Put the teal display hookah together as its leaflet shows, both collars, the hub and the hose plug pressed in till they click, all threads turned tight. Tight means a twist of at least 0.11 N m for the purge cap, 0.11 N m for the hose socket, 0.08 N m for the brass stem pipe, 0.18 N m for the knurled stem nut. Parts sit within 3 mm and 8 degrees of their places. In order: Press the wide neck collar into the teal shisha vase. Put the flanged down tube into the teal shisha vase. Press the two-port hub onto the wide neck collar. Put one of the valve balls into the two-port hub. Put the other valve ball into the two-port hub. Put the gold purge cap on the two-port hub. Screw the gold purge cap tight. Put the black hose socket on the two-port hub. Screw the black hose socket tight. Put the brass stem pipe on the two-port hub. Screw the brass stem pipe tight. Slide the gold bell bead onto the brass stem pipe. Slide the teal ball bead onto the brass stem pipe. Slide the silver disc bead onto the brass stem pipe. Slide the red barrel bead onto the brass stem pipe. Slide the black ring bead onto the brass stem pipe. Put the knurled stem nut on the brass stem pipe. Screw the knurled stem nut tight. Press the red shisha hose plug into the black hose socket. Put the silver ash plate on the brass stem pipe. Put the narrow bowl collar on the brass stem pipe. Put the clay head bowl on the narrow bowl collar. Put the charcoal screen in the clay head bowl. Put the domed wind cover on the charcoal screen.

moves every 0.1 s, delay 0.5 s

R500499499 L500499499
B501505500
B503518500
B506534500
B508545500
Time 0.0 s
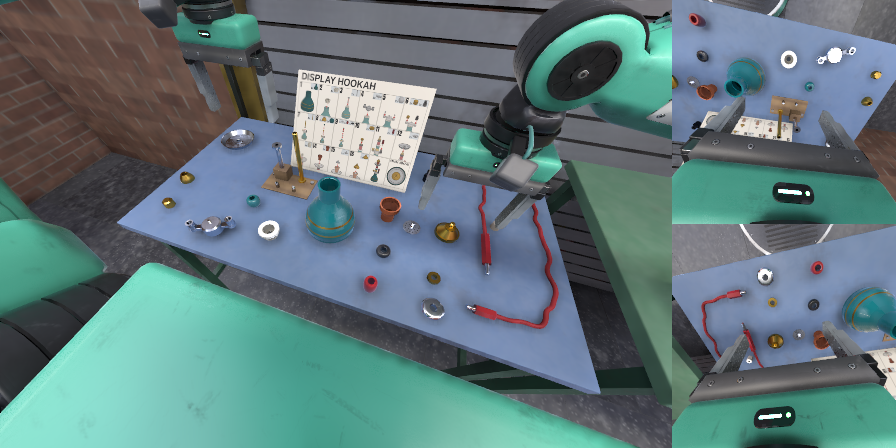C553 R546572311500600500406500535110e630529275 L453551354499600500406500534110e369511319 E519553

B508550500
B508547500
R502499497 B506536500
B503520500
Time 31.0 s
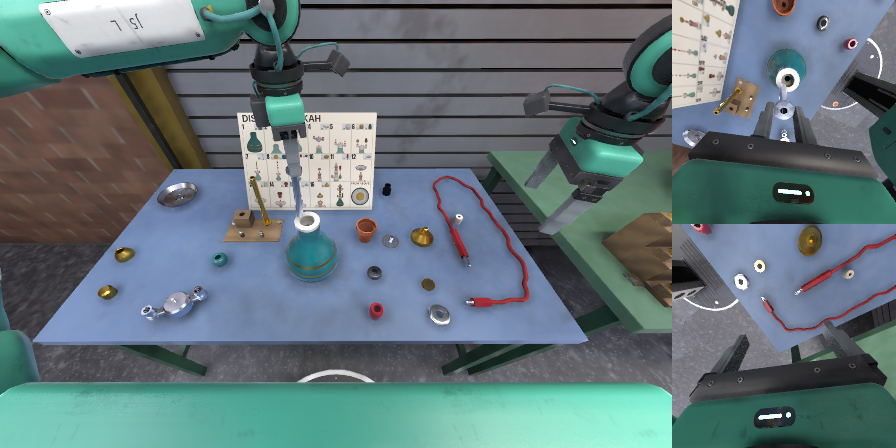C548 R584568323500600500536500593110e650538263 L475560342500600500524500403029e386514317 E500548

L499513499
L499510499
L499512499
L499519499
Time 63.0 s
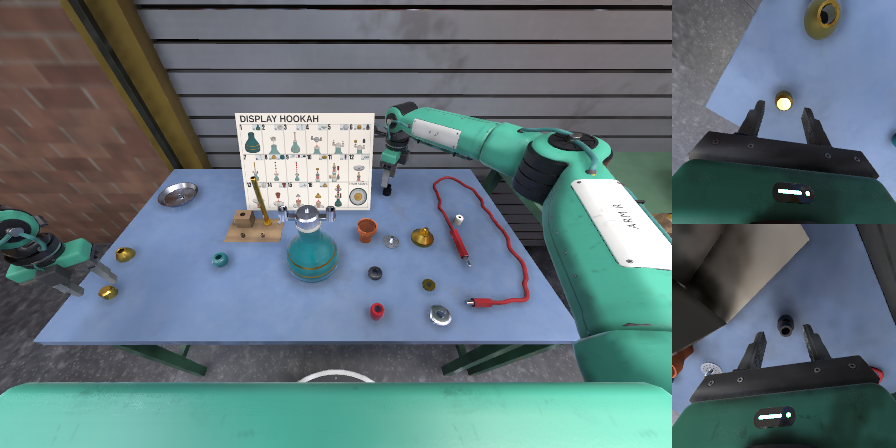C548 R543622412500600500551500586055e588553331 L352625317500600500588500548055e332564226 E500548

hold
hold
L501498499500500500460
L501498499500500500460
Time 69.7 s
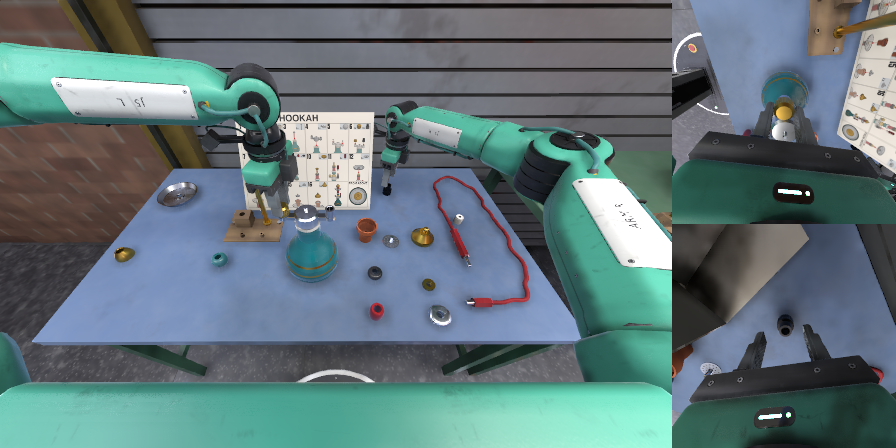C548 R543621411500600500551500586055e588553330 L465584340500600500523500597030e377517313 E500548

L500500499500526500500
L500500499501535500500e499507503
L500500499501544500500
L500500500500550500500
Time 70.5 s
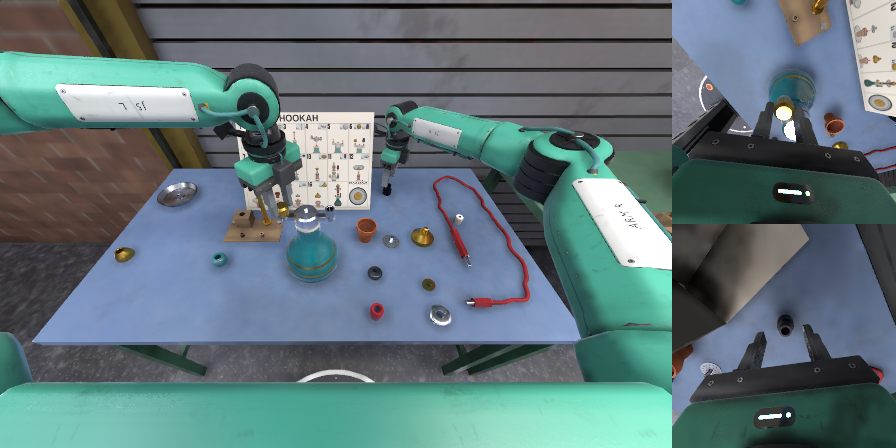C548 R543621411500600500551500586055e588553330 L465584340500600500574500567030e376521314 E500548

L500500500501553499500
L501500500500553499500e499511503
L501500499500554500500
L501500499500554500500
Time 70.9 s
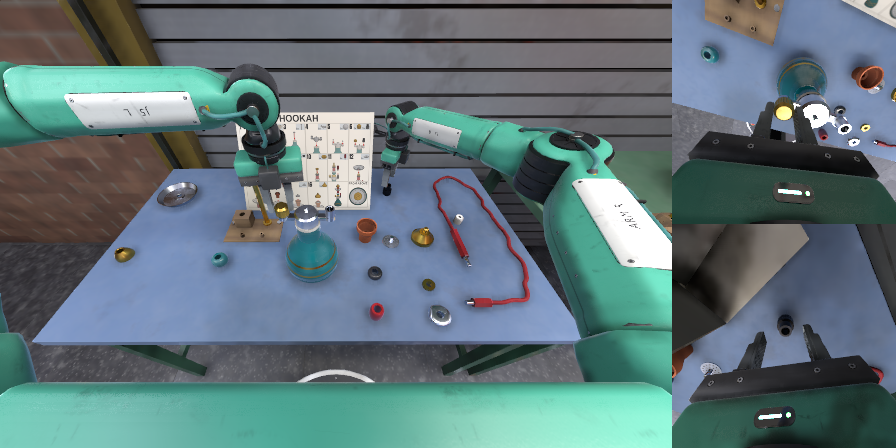C548 R543621411500600500551500586055e588553330 L465584340500600500600500495030e376526316 E500548

L500500499500554499500e499512503
L500500499500553499500
L501500499500553500500
L501500499500554500500e501508503
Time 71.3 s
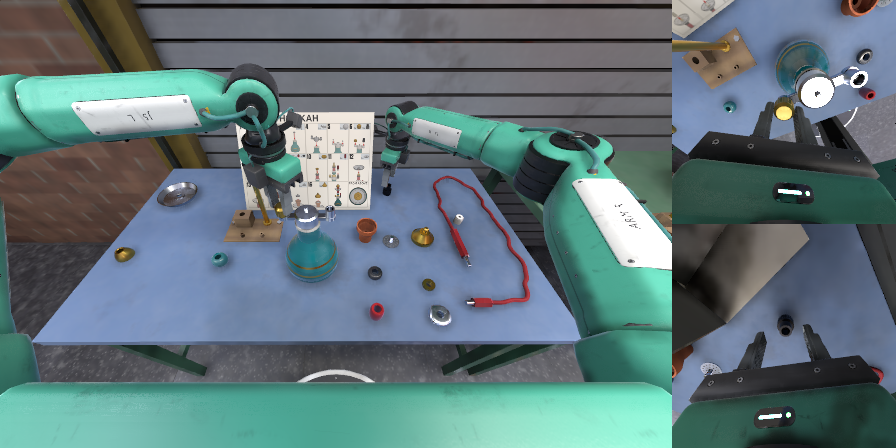C548 R543621411500600500551500586055e588553330 L465584340500600500566500425030e376530317 E500548

L501500499500554500500
L501500499500554500500
L500500499500553500500
L500500499500553500500e500508502
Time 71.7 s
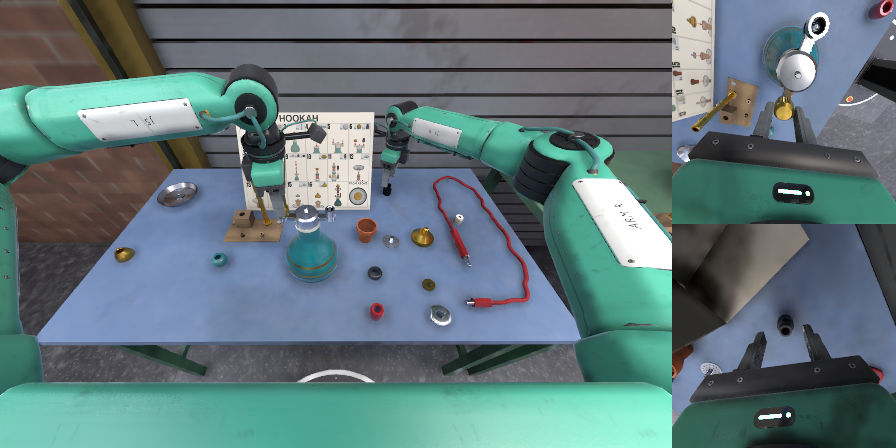C548 R543621411500600500551500586055e588553330 L465584340500600500494500400030e375535318 E500548

L500500499500554500500
L500500499500554500500
L500500499500554500500
L500500499500554500500e500508502
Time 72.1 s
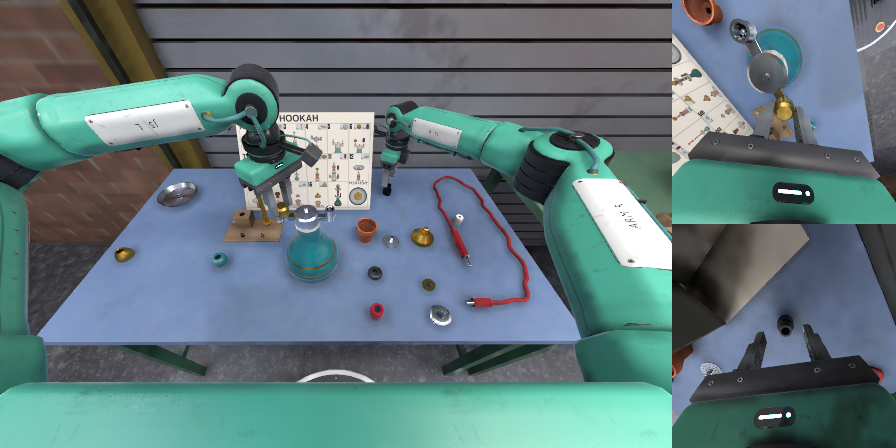C548 R543621411500600500551500586055e588553330 L465584340500600500425500434030e375538319 E500548

L500500499500554500500
L500500499500552500500
L500500499500543500500
L500500499500532500500e500504501
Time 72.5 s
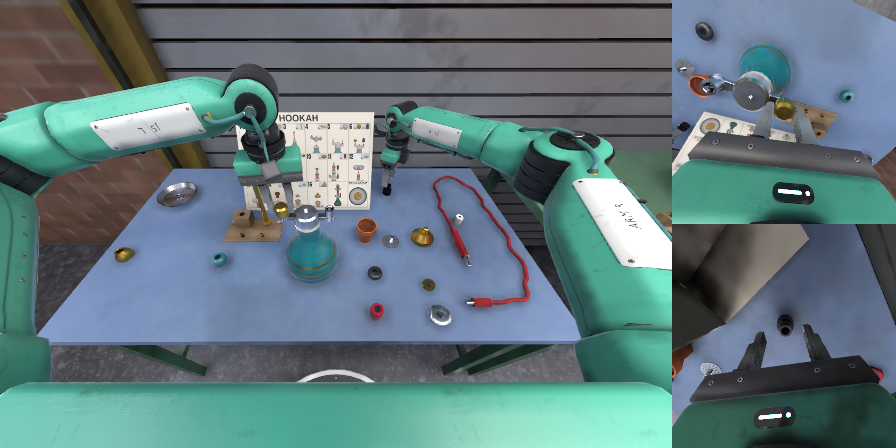C548 R543621411500600500551500586055e588553330 L465584340500600500400500507030e376542320 E500548

L500500499500518500500
hold
hold
hold
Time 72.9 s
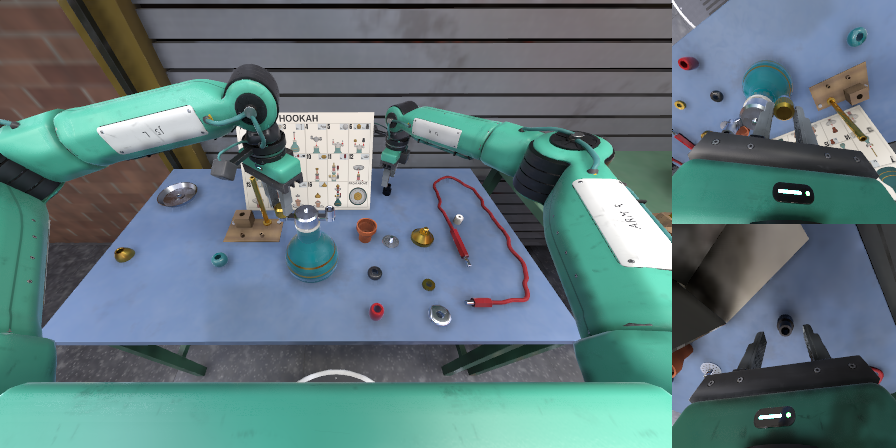C548 R543621411500600500551500586055e588553330 L465584340500600500431500572030e376545321 E500548

L500500499500489500510
L500500499500476500500
L500500499500462500500
L500499498500453500500e499492498
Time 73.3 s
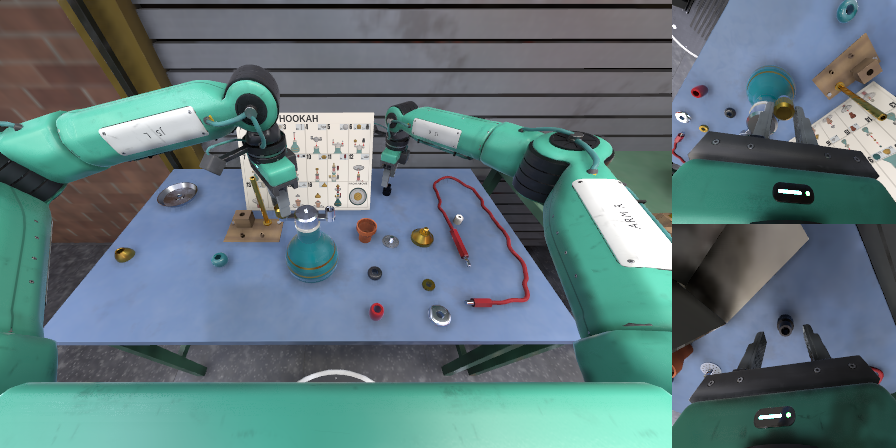C548 R543621411500600500551500586055e588553330 L465584340500600500443500582030e376545321 E500548

L500499498500448500500
L500499499500447500500
L500499500500447500500
L500499500500447500500
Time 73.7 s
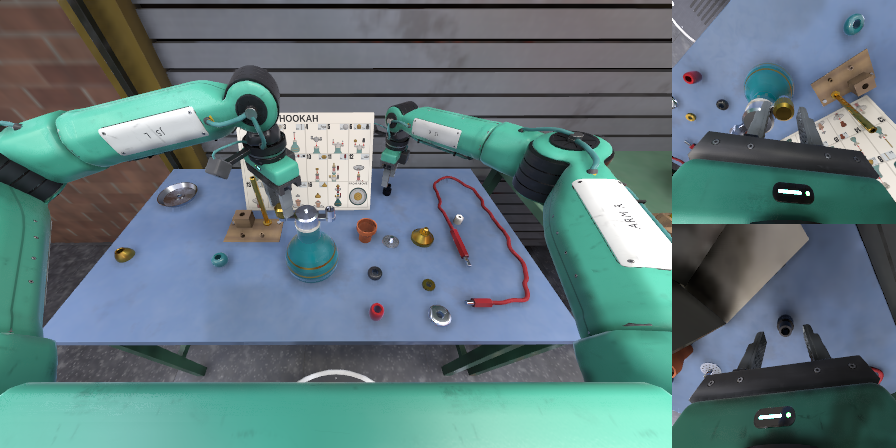C548 R543621411500600500551500586055e588553330 L465585340500600500420500561040e376544321 E500548

L500499499500447500500e500491498
L500499498500447500500
L500498498500447500500
L500499499500447500500
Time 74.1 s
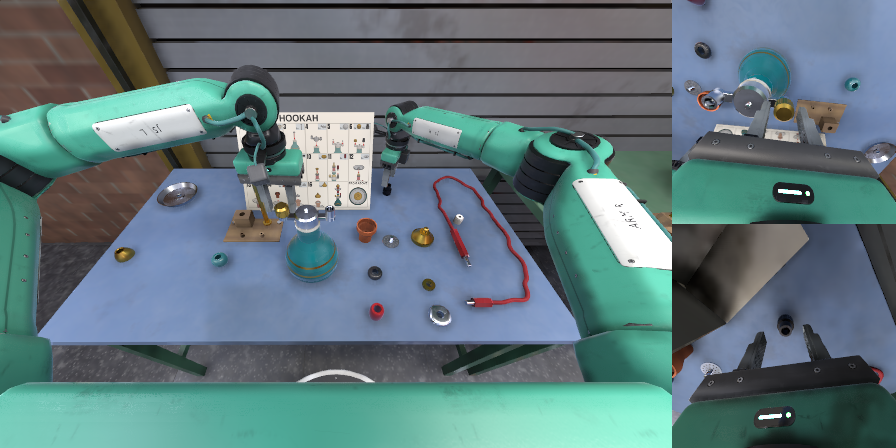C548 R543621411500600500551500586055e588553330 L465585340500600500401500488040e376541320 E500548

L501499500500447500500e501492499
L501499499500447500500
L500499499500448500500
L500499499500448500500e500492498
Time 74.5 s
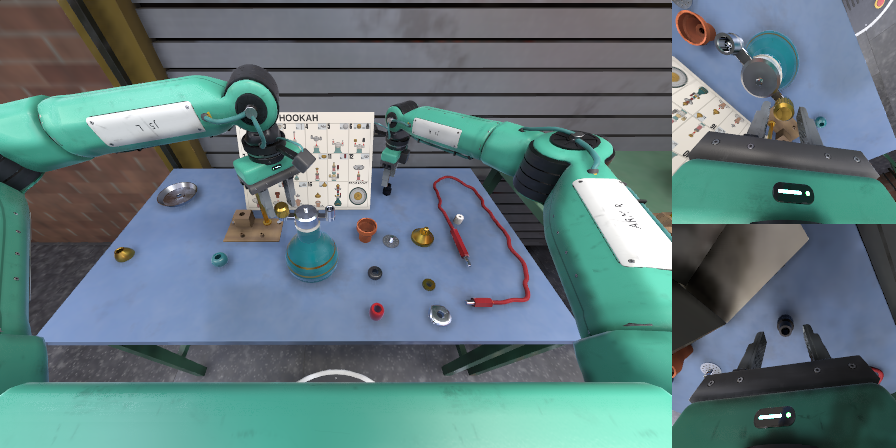C548 R543621411500600500551500586055e588553330 L465584340500600500438500421040e375537319 E500548

L500499499500447500500
L500499499500447500500
L500500499500447500500e502491498
L500499499500447500500
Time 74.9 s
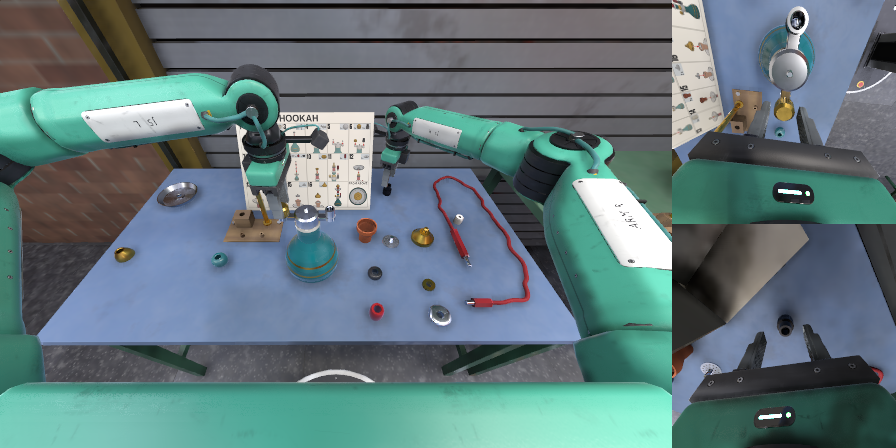C548 R543621411500600500551500586055e588553330 L465584340500600500511500401040e375534318 E500548

L500498498500447500500
L501498499500447500500
L500499499500447500500e504489498
L500499499500447500500
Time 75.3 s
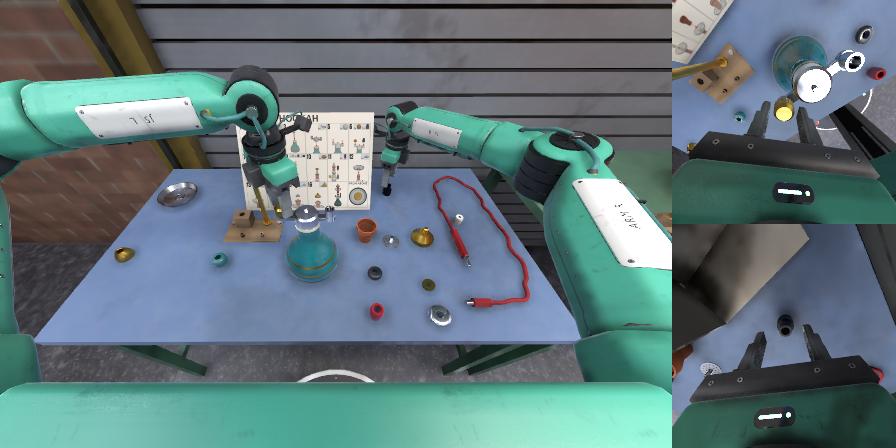C548 R543621411500600500551500586055e588553330 L465585340500600500578500437040e375530317 E500548

L500499499500447500500
L500499499500447500500
L501499499500447500500e504488497
L501499499499449500500
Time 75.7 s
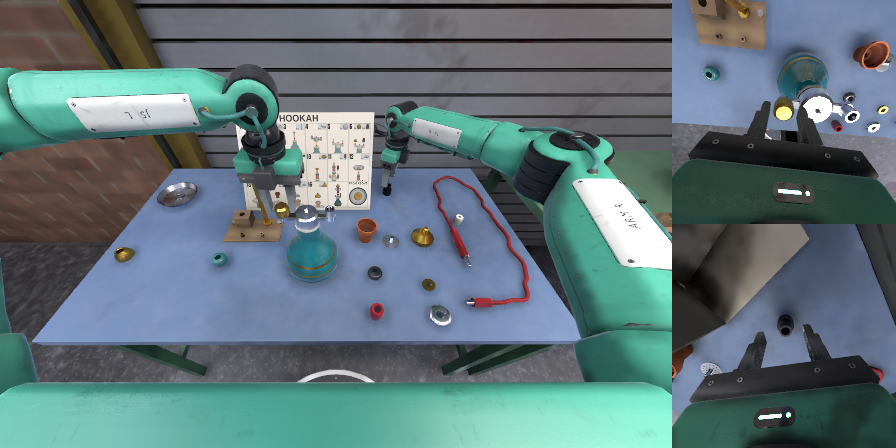C548 R543621411500600500551500586055e588553330 L465584340500600500599500510040e376525316 E500548

L500499499499458500500
L500499499500472500460
L500499499500495501500
L500499499500518501500
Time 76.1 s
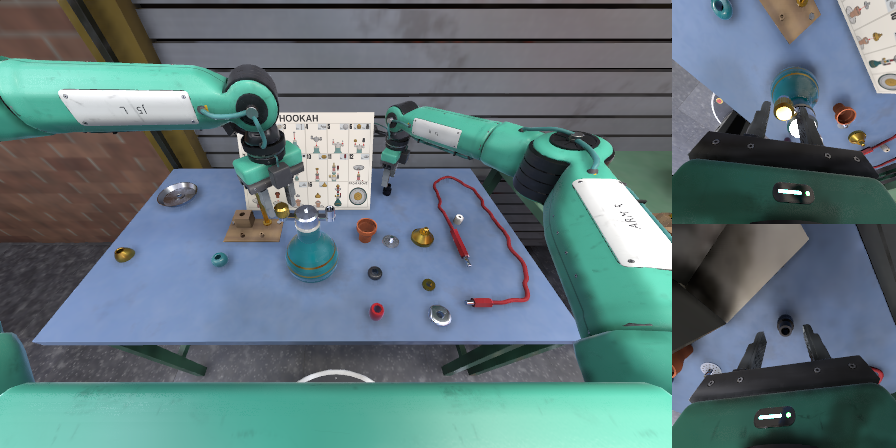C548 R543621411500600500551500586055e588553330 L465584340500600500563499577040e376520314 E500548

L500500499500537500500e499508504
L500500499500548500500
L500499499500552500500
L500499499500553500500
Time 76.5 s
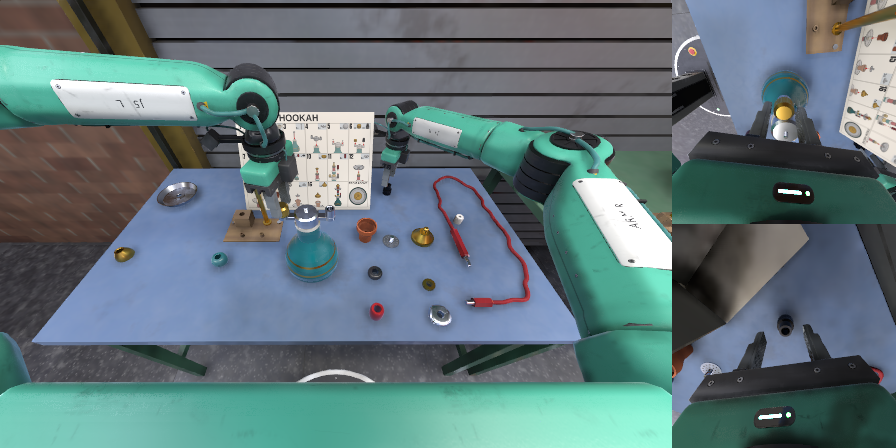C548 R543621411500600500551500586055e588553330 L465584340500600500528500596029e377518313 E500548

L500500499500553500500e499511504
L500500499501553500500
L500499499501553500500
L500500500500553500500
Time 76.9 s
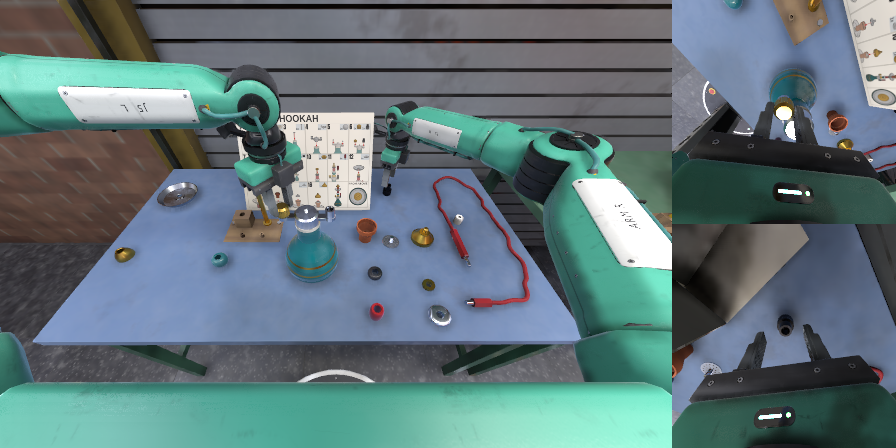C548 R543621411500600500551500586055e588553330 L465584340500600500580500560029e376522315 E500548

L500500500500553500500e500511504
L500500499500553500500
L501499499501553500500
L501500499500551499500e500510503
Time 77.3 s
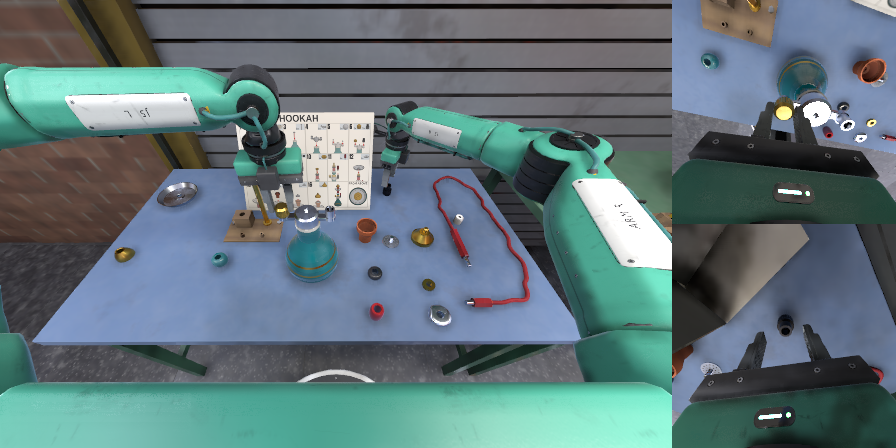C548 R543621411500600500551500586055e588553330 L465584340500600500599500487029e376527316 E500548

L501500499500539499500
L501499499500525500500
L501499499500519500500
L501500499500518500500
